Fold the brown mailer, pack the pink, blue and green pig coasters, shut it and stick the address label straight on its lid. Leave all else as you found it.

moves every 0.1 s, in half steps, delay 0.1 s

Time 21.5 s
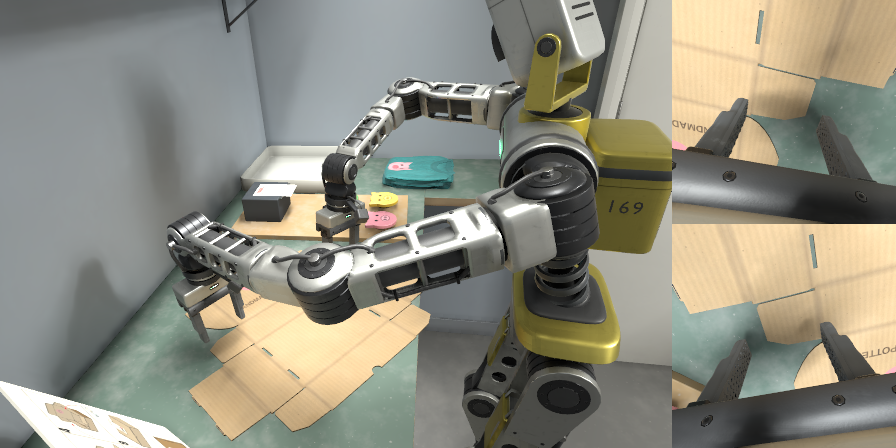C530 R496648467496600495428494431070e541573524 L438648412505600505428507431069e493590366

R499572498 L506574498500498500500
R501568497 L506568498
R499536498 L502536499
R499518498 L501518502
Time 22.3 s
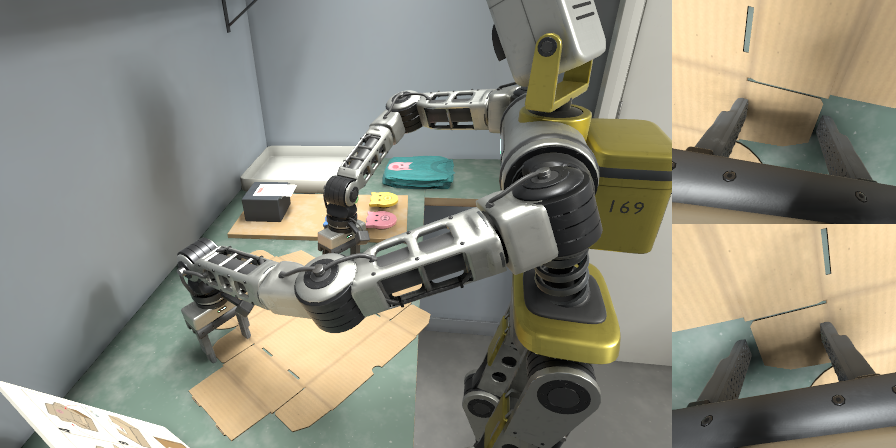C530 R495661467495600496428494431070e540580522 L439661412504600505428506431069e494595368

hold
R499506498 L501506502
R494504496 L504504505
R491500490500500500500 L509500510500500500500
R489492491510500491500 L509492510490500509500
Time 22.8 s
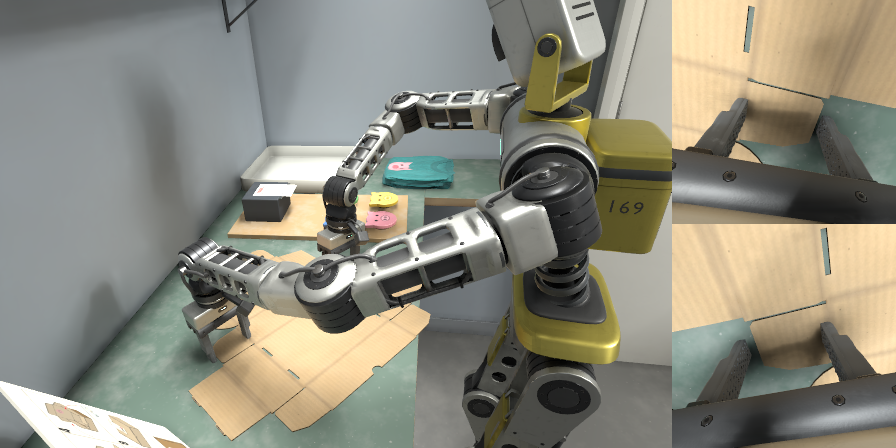C530 R495661466496600496428495431070e539580521 L439661412504600504428506430070e494596368

R494484496519500481500e468482452 L506484504481500519500
R496478495520500479500 L504478505480500521500
R494478494519500481500 L506478506481500521500
R491478492514500485500 L507478508486500515500
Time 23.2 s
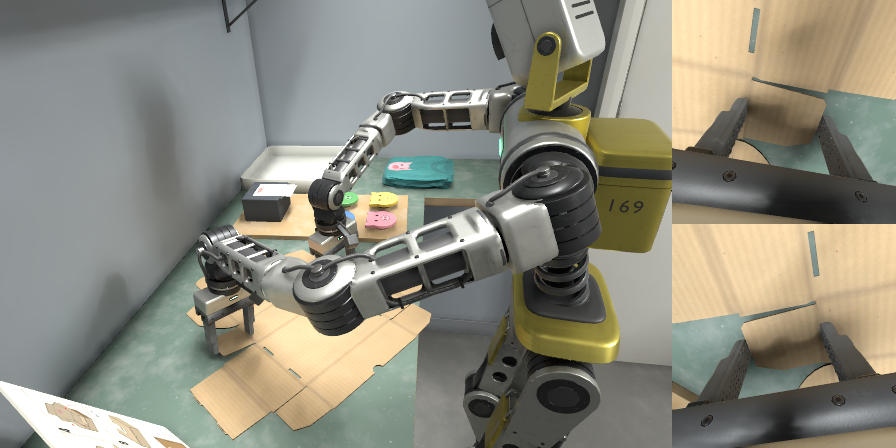C530 R494658465509599509428513432070e534578513 L440658413491599491429487431070e494594366

R493480492 L506482506
R506496504494500506500 L494498494506500492500
R516516516481500521500 L485514486519500479500
R513528515475500527500 L487526487526500475500
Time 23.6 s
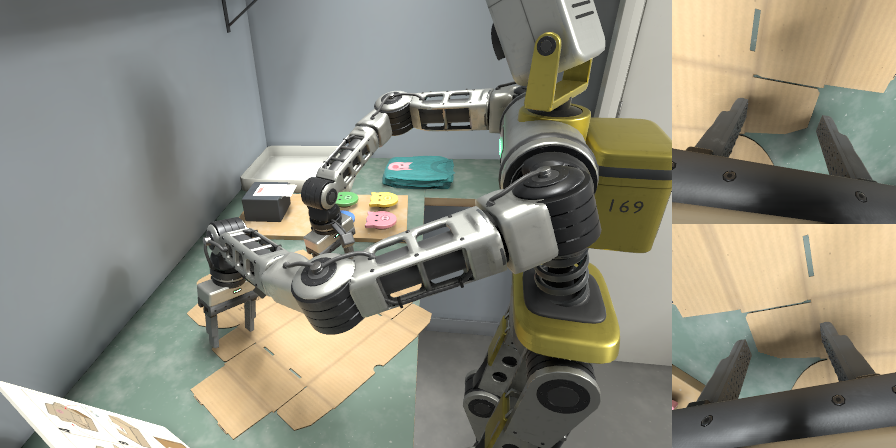C530 R494656465510599510428514432070e532577509 L440656413490599490429487431069e494593366

R506528504474500525500 L497528497526500475500
R496514495484500516500 L503518503516500484500
R491500492492500507500 L507500508508500493500
R491478490490500509500 L509478510510502491500
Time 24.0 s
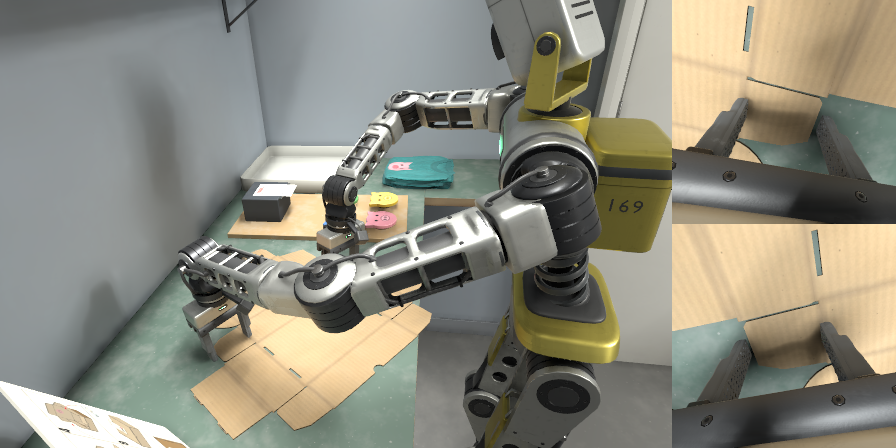C530 R494660466495600495428493431070e539580521 L440661413505600505428507431069e494595368

R493462492486500515496e517480526 L509462508514500485497
R491454490484500516500 L509454510516500484500
R488456489485500513486 L512456511514500485488e494480496
R482460485489500512500 L515460514511500488500
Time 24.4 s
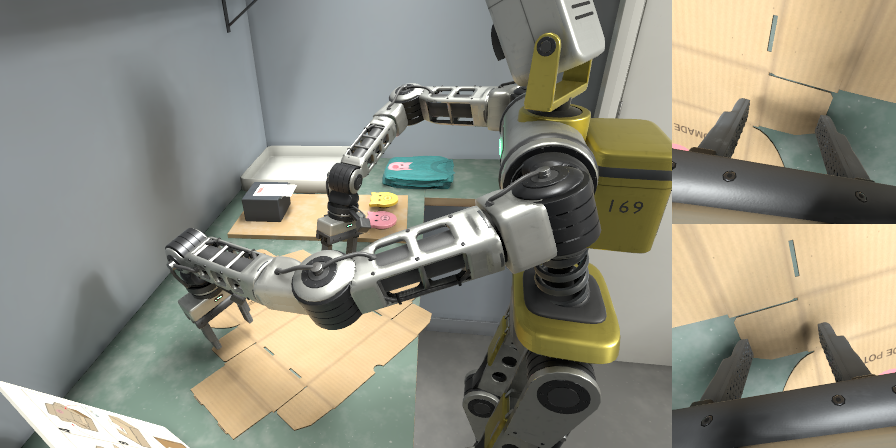C530 R493653464485598486429480432055e542577525 L442653415515598515430521432055e494594368

R479466481492500509486 L519464519508500491485
R475474474494500506500 L527472525506500494500
R469482470494500506490 L530480528506500494490
R469492468494500506500 L531492530506500494500
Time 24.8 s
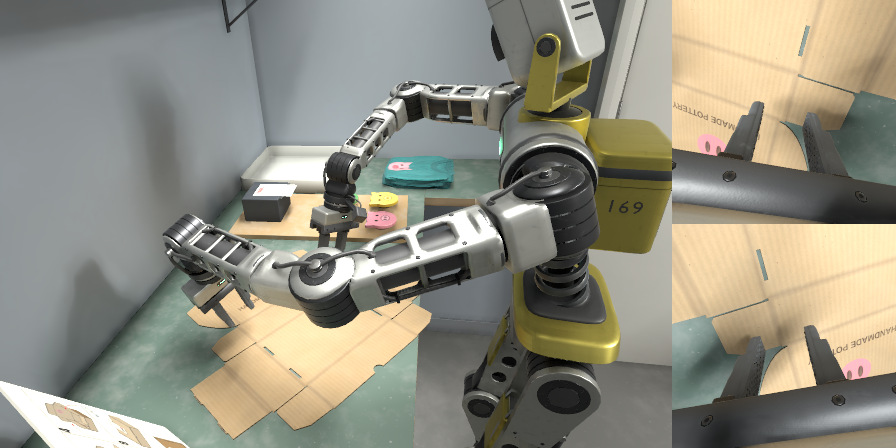C530 R488646459479596480431471434031e542575526 L446646419521596520431529434030e493591366

R469500470492500507500 L531502532506500492500
R469512468490500509500 L534512533510500491500
R464520465487500513500e491518484 L534520535513500487500
R466530467488500514500 L531530532515500487500
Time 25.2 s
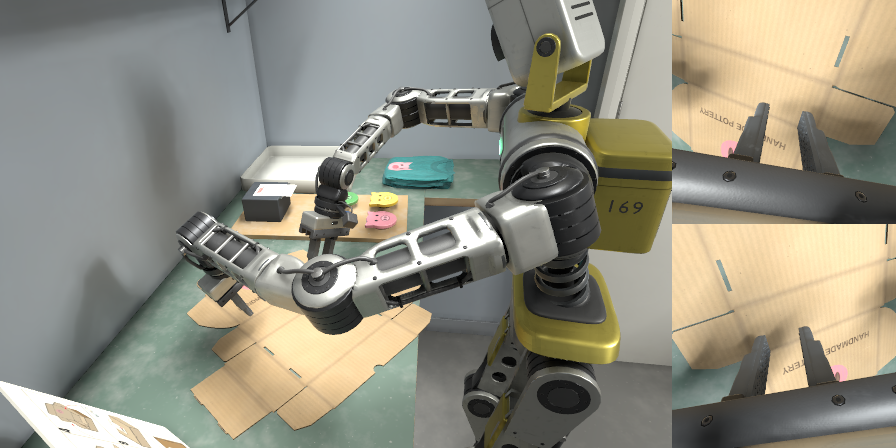C530 R481647452473593474433463436030e539578522 L453647426527593526433538436030e494594365

R472538473488500514500 L528538529513500487500
R481544479 L521544520508500491500
R486538488 L513538515501500497500
R497506499504500494500 L503508501496500506500
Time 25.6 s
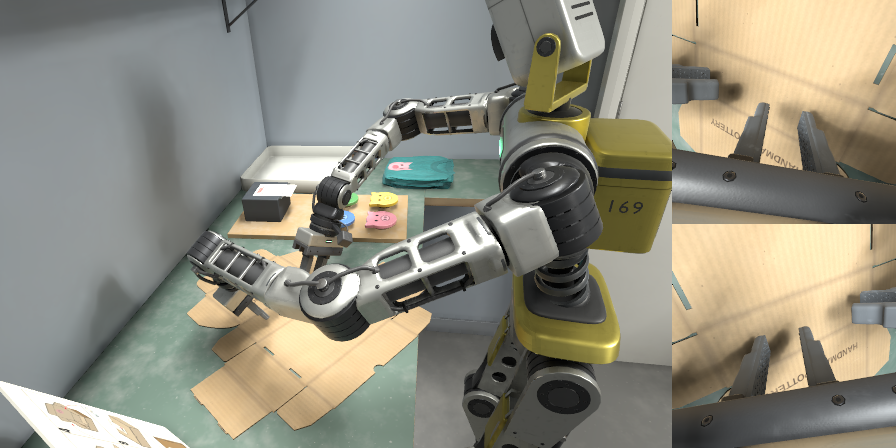C530 R475655447467589468436454439030e538584518 L459655431534588533436547439030e496599368

R509472510511500488500 L490474489489500512500
R521456519517500482500 L478456478481500519500
R530464528524500476495 L470462472476500524496
R534480535527500472500 L466480467473500528500
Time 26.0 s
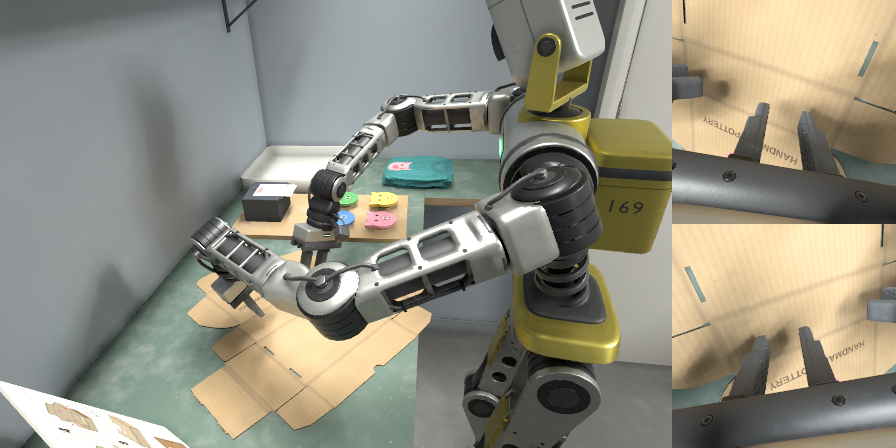C530 R478650450476594476432466435030e536581517 L456650429524594523432534435028e495597366

R537494536527500474500 L463496464475498527497
R529506533526500483500e488478483 L468504472483498524500e498484486
R521510525525500492494 L475510481491500524497
R516510522523502495500 L478510484495500523500
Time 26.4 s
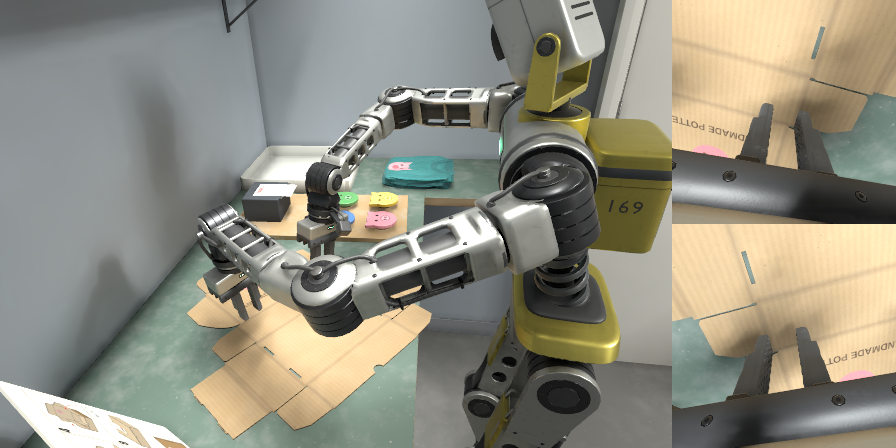C530 R485649457491599495428490431019e534575514 L449649422505599509428510431020e494593364

R514508518522502495500 L481510485499500521500
R506506513514500498500 L487506492500500513500
L497502497499500504500
R501500502 L500500500
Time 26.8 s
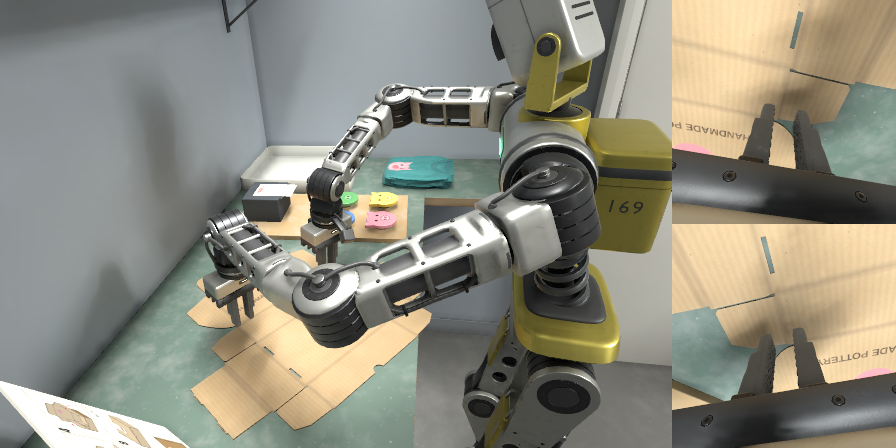C530 R487651460493599508428500431019e532573510 L446651420493599508428501431020e495593359

L500500500
R500500500500500500491 L500500500500500500490
hold
hold
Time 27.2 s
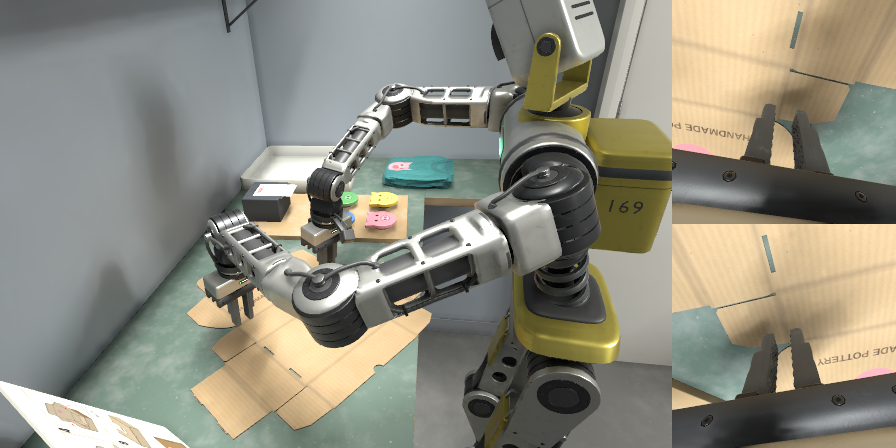C530 R487651460493599508428501431010e532573510 L446651420493599508428500431010e495593359

hold
R500500500500500500490 L500500500500500500490
hold
R500500500501500502500 L500500500503498501500
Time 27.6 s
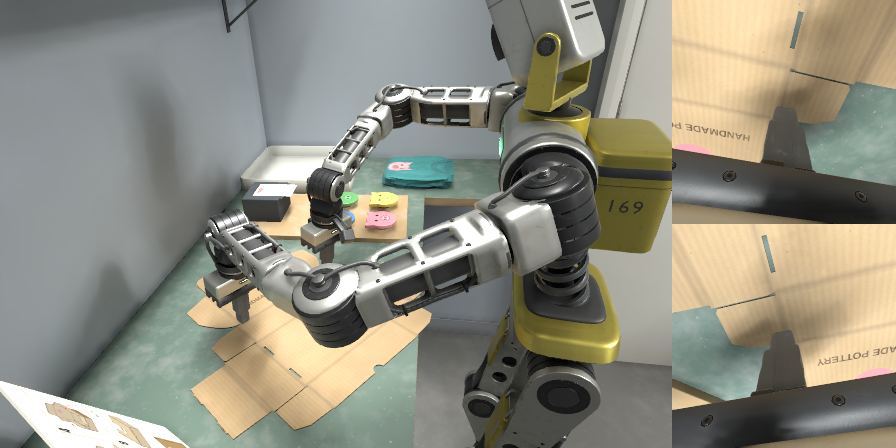C530 R487651460493599508428501431000e532573510 L446651420493599508428500431000e495593359

R502496499510498511500 L503498497510496511500
R501492502519494521500 L508494493519494521500
R499490504525490526500 L514492491525490526500
R497492511525488526500 L517492493525488526500
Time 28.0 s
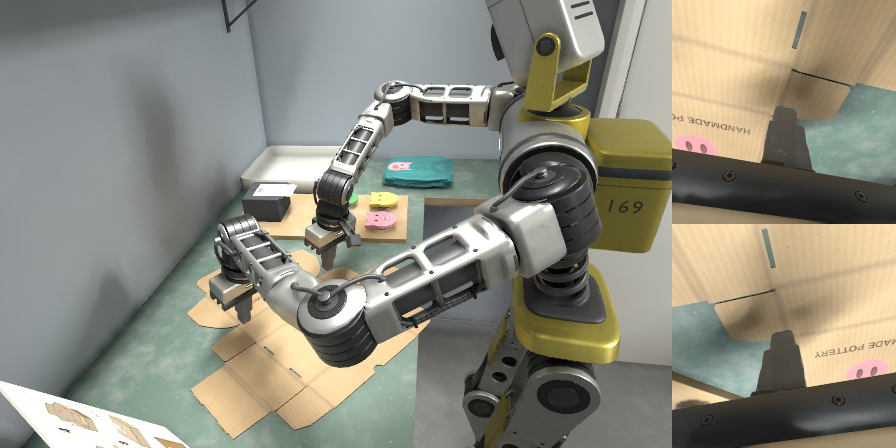C530 R487650460483597517430500429000e531571509 L447650419482597517430500428000e497594353

R496494514523486526500e496476487 L517494494523486526500
R498494513523486526500 L520494496523486526500e534510441
R497494511522486529500 L520496496522486529500
R497494511522486529500 L520494496522486529500
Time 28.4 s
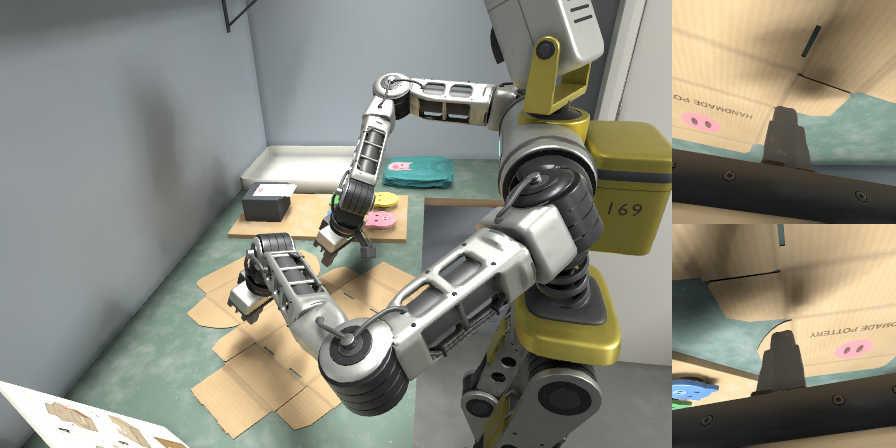C530 R486648463462587531438500422000e530567506 L451648418462587530438500421000e503598338

R502500512522486529500 L522502497520488529500
R500498513517488526500 L518498498517488526500
R492502515503490503500 L508500504503490503500
R483504520489492478500 L495500510489492478500
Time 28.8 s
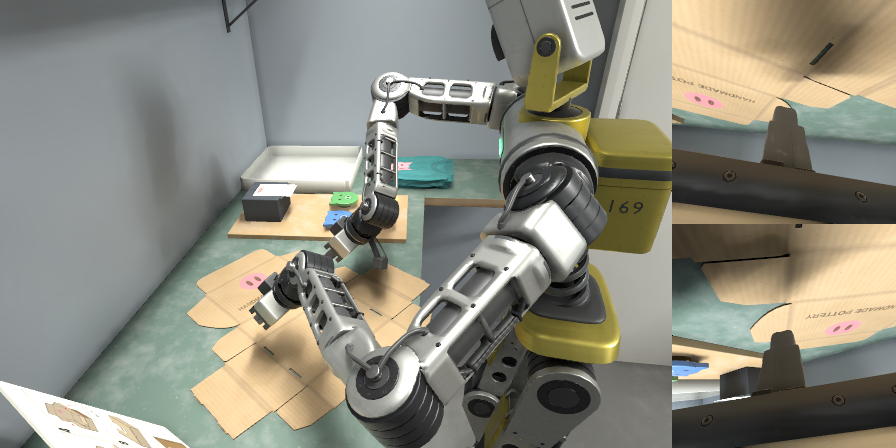C530 R486648465444574537445500416000e529566503 L455648417444574536446500416000e511601330

R477502520479496467500 L486502515481494466500
R481502512479498467528 L487504513479498467528
R489500504487498479500 L494502506487500479500
hold
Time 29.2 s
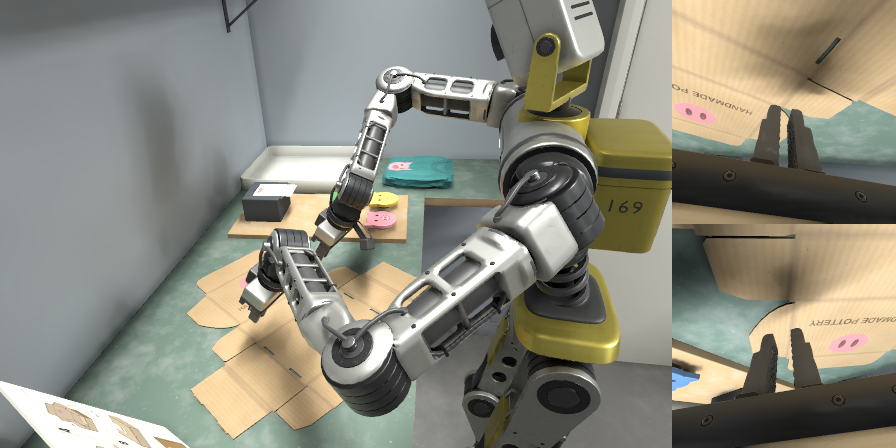C530 R482648469460588525448500415027e532564511 L452648420460588524448500414024e504600339

hold
hold
hold
R519464494499500498500 L517462486499500498500
R541430489496500495514e516452516 L530428469498500494514
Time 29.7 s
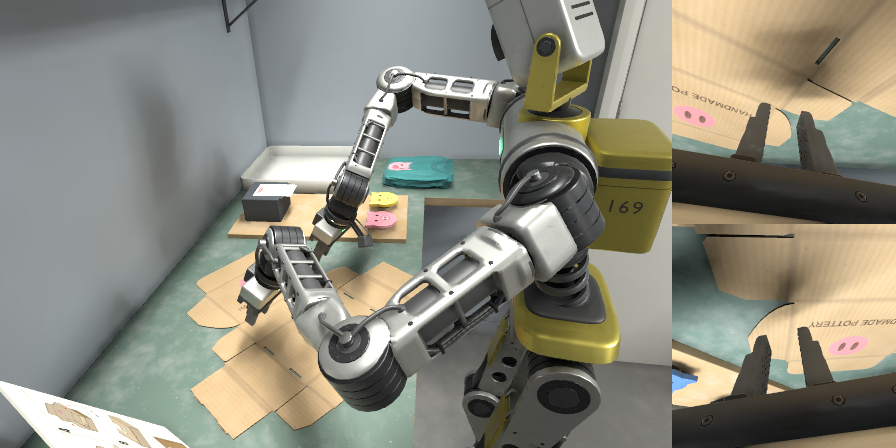C530 R482648469461589524448500414028e533564512 L453648420461589523448500414028e503599341

R559430502486500482500e532454542 L527432447491500480500
R569460520475500468526e550476570 L513460431484502463514
R569486537469500462500e560498582 L502486422481502454500
R570504542468498460509e564516580 L499502418480502452509
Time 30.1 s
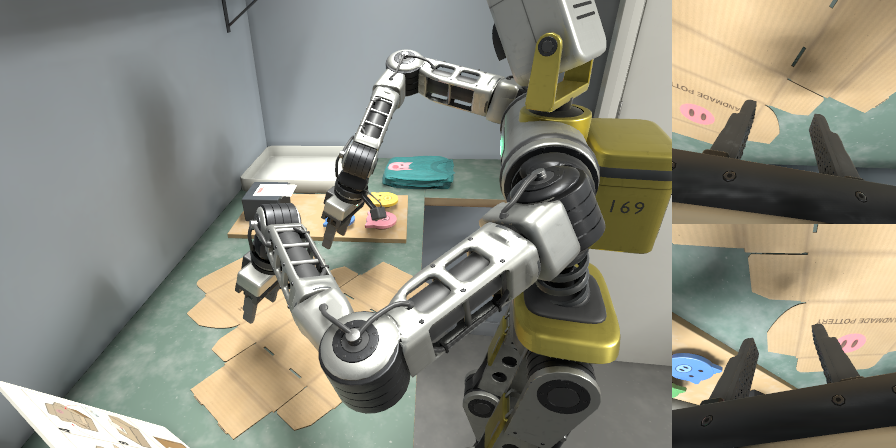C530 R493636469473595515449498414056e540556520 L457637409474595518448502414055e503592335

R575526543473498469500e563526572 L498524415485502461500
R578548546483500478505 L497546413490502474506
R575562543492500488500 L497564413494500487500
R565564538 L499566425
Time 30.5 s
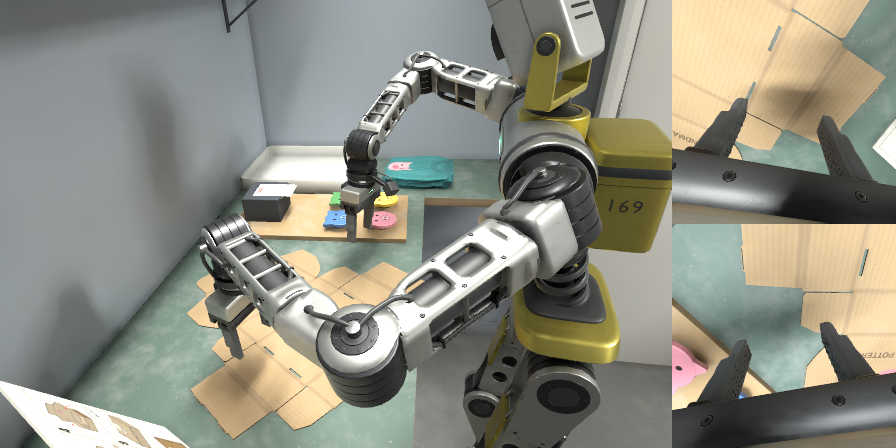C530 R509641479494600495448493415070e553561535 L457641392502600507448507415070e503590334

R541544523 L500542454
L499514484
hold
hold
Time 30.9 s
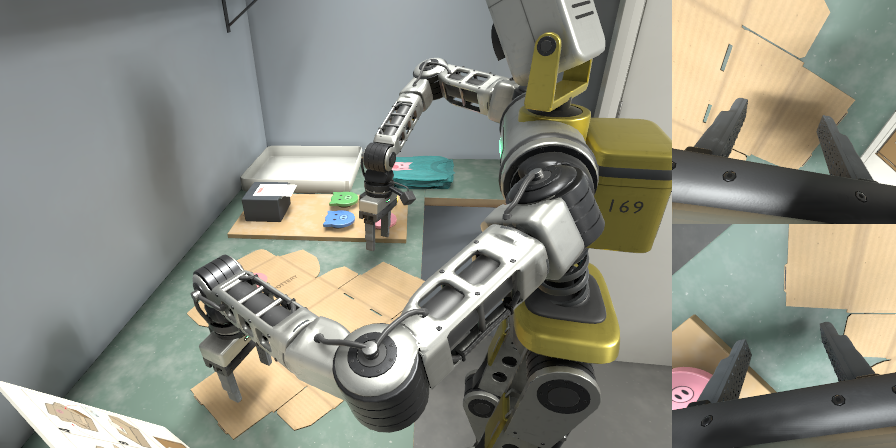C530 R518650484496600494448493415070e559566540 L456650381504600506448507415070e507592329

hold
hold
R472498478500510500500 L477498541500510500500
R444498457500520500500 L454498580500520500500
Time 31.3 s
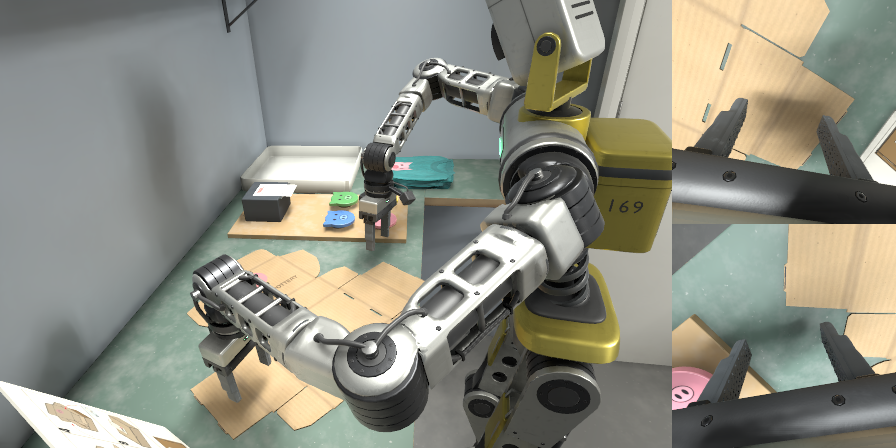C530 R518650483496600495448494415070e559566540 L456650381504600506448507415070e507592329

R430498447500524500500e435502447 L443498598500524500500
R433496448500524500500e440500446 L445496596500524500500
R435494447500524500500e447500446 L447494595500524500500
R438496451498522501500 L449496590501522502500
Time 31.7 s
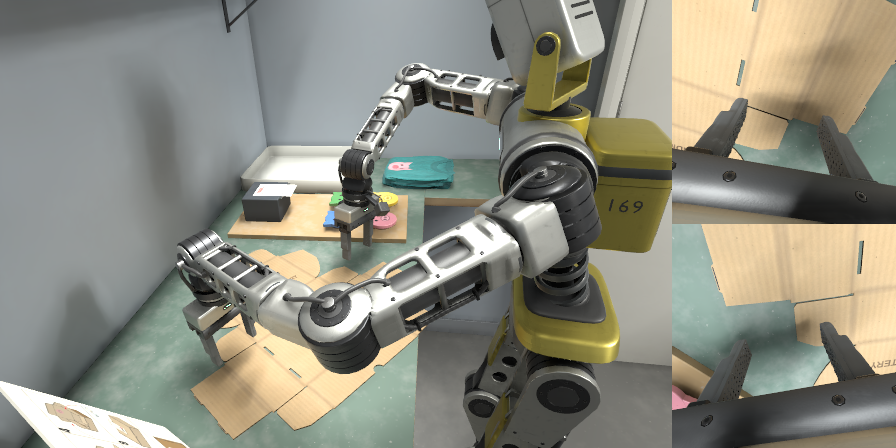C530 R503649472496600495434494425070e546566530 L445649402505600506434508425070e497593349

R460498469498514501500 L468498558499514503500
L488498521
hold
R500500500
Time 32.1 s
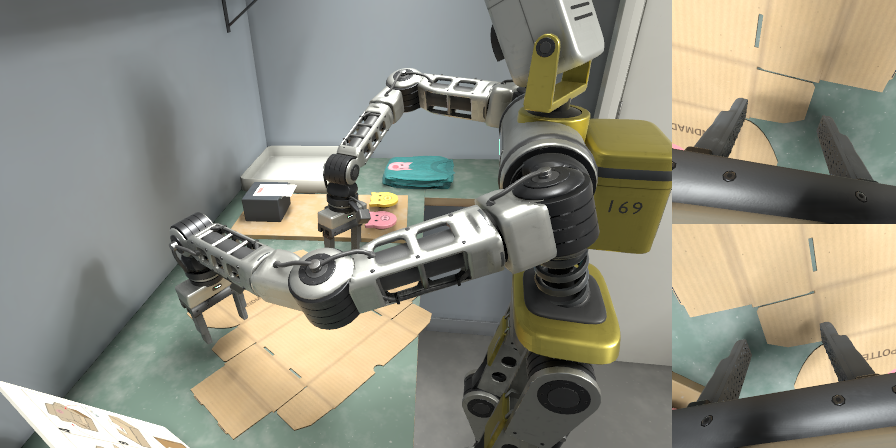C530 R497649467496600495428493431070e540567523 L439649412505600504428507431070e493591365

R498500501
hold
R499520498 L502522499
R496558499 L503558501e505518509
